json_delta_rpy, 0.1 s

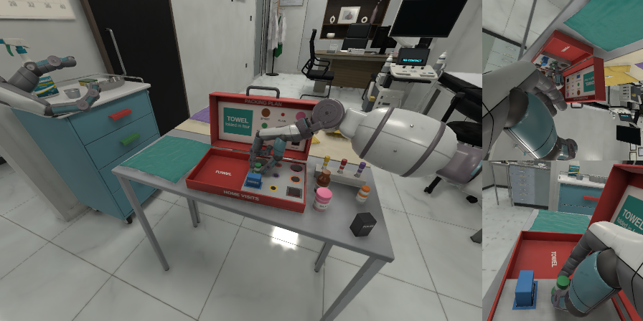R 746 -117 63, -22 41 -88, 66 73 17, 8, tips 21 37 153, 24 75 155, 9 55 79. L 779 318 337, 62 -73 27, 31 55 77, 52, tips 21 -22 153, 30 -94 155, 6 -94 154. Base. Head -6 36. Camera 266 -9 440, 80 -9 -59, -11 -99 0

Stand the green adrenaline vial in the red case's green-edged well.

{"right": {"grip": 0.06, "thumb": {"thumb_x": -0.5, "thumb_y": -3.5, "thumb_z": 0.5}, "index": {"index_x": -0.5, "index_y": 3.7, "index_z": 0.6}}, "left": {"grip": 0.44}}
